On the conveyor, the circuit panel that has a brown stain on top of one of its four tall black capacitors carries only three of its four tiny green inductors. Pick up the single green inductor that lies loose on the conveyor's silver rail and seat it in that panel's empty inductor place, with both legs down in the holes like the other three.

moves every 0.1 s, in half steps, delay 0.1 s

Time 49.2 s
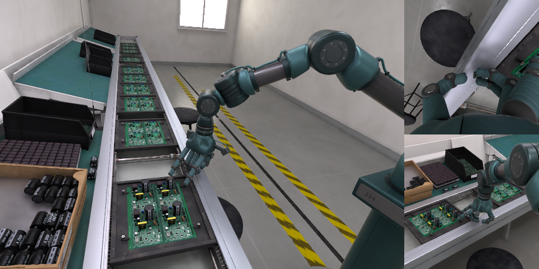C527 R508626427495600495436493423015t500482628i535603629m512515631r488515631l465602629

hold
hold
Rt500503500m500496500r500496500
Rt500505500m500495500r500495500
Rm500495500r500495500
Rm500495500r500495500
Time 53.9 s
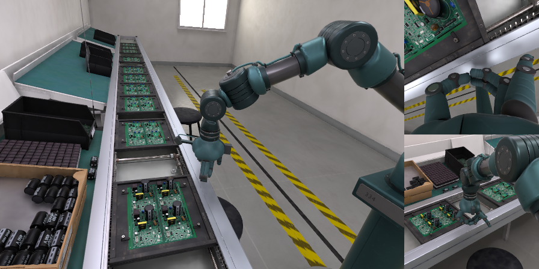C527 R513620409501600499524500597000t500488628i535594636m512505630r488505630l465593637

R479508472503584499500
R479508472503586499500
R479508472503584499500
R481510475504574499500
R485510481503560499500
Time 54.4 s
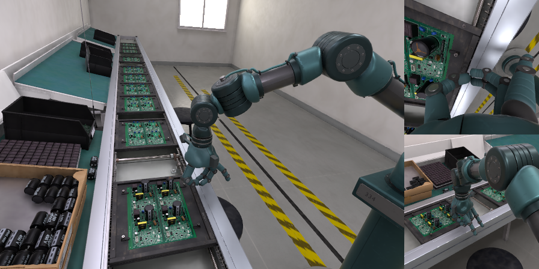C527 R507622401503600500586497550000t500488628i535594636m512505630r488505630l465593637

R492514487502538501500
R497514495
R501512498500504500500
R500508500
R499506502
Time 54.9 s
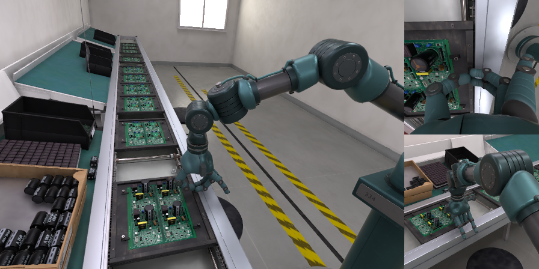C527 R506625399503600501596497529000t500488628i535594636m512505630r488505630l465593637

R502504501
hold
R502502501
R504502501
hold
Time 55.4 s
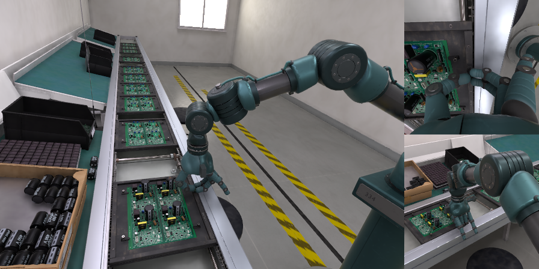C527 R506625399503600501596497529000t500488628i535594636m512505630r488505630l465593637

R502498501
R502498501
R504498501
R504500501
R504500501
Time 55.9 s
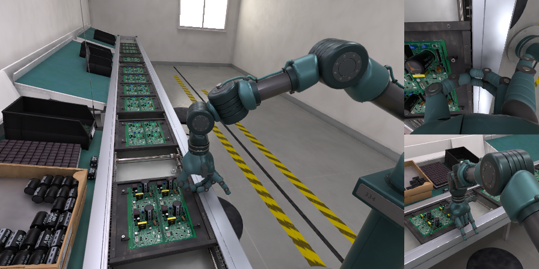C527 R507625399503600501596497529000t500488628i535594636m512505630r488505630l465593637

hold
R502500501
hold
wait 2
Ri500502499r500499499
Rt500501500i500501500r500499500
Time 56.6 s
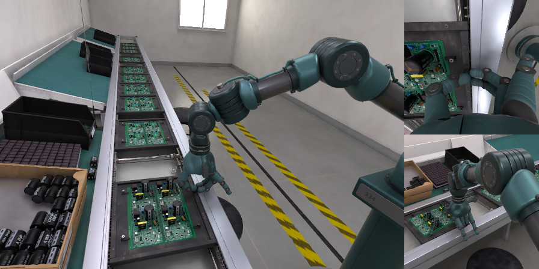C527 R507626400503600501596497529000t500488628i535594636m512505630r488505630l465593637

Rt500499500m500501500r500501500
hold
Rt500498500m500502500r500502500
Rt500496500i500503498m500505500r500505500l500503498
Rt500494500i500506495m500509500r500508500l500506496
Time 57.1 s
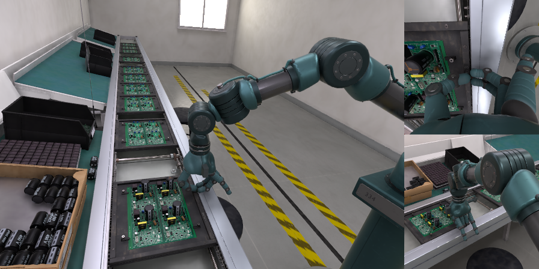C527 R507625400503600501596497529000t500488628i535594637m512506630r488506631l465593637

Rt500495500i500505496m500508501l500508494
Rt500497500i500506495r500505500
Rt500499500i500504496l500504496
Ri500503497
Ri500502498
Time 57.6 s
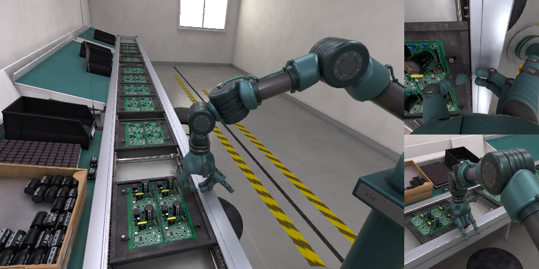C527 R507625400503600501596497529012t500483628i535599632m512514631r488514630l465601630

Ri500504496
Ri500504496
Ri500503497l500501500
hold
Ri500502498
R500498500
hold
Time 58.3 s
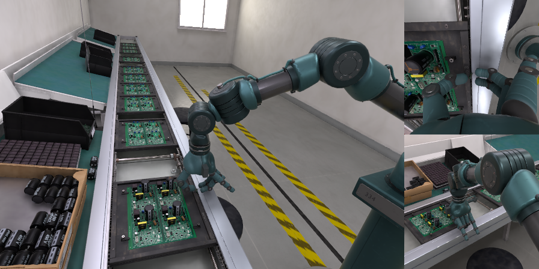C527 R507625400503600501596497529013t500483628i535598633m512514631r488514630l465603629

R500498500i500502498
hold
Ri500505496
hold
R500498500
R500496500
R500492500500498500500i500502498
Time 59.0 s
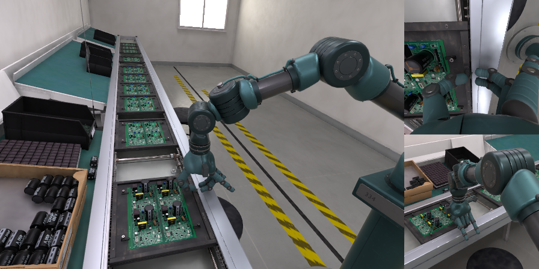C527 R507625400503600501596497529013t500483628i535601631m512514631r488514630l465603629

R500486500500486500500
R500480500499470502500
R502480501496446505500i500503498
R502484501496424507500
R502484501498408508500i500502498
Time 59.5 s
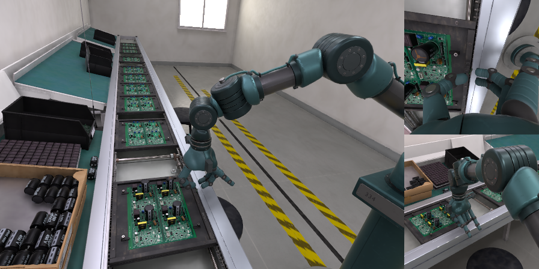C527 R507622399502600501588498548013t500483628i535601631m512514631r488514630l465603629

R502484501499404508500
R504484501501402509500
R504484501501402509500
R504486499503404509500
R502488501503410509500
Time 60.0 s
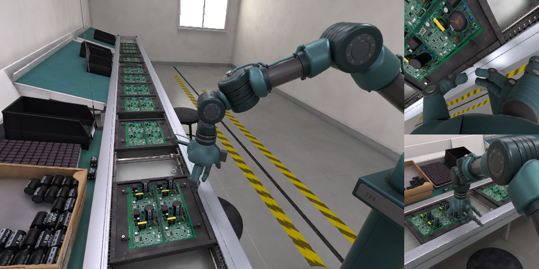C527 R508618400495600498524503597013t500483628i535603629m512514631r488514630l465603629

R502490501504430508500
R501494503503454505500
R500496500501476503500
hold
hold
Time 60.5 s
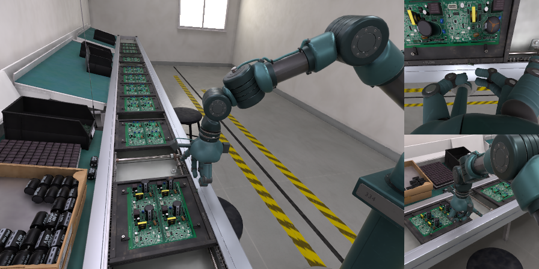C527 R508615400490599497471500596013t500483628i535603629m512514631r488514630l465603629

hold
hold
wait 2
R500500500500510500500
R498502499499524497500
R498504499497544495500
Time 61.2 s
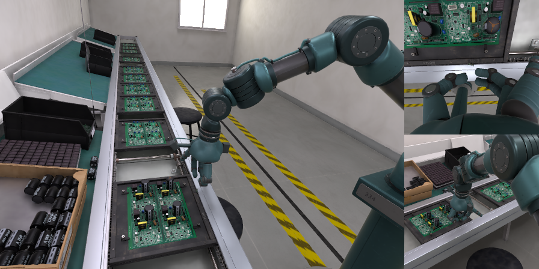C527 R508615400490599497475500597013t500483628i535603629m512514631r488514630l465603629

R499506497496562492500
R499508497497574491500
R497510497499582489500
R495510496499584489500
R496508494501584492500
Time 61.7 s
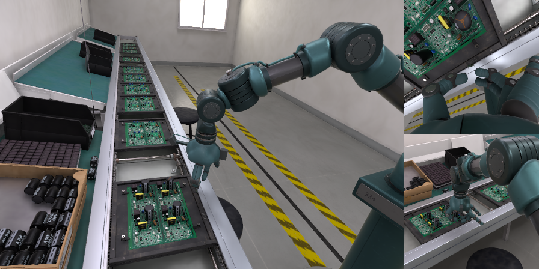C527 R508617399497600499534502594013t500483628i535603629m512514631r488514630l465603629

R497508495501584492500
R497508495503584490500
R496508499505582491500
R497510497504578493500
R497508497504564495500
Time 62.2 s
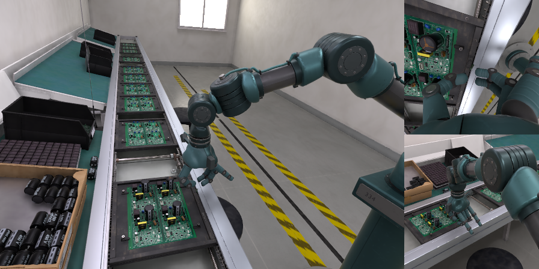C527 R507619398504600501590496542013t500483628i535603629m512514631r488514630l465603629

R499508497504548495500
R498506499503526497500
R500504500
R500504500500502500500
hold
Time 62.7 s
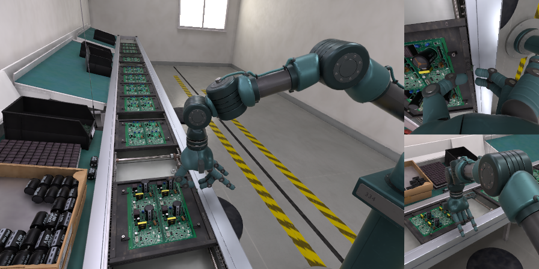C527 R507621398507600502598493521013t500483628i535603629m512514631r488514630l465603629

hold
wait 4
R499504502
R497510501
R497516503
R497518503500502500500
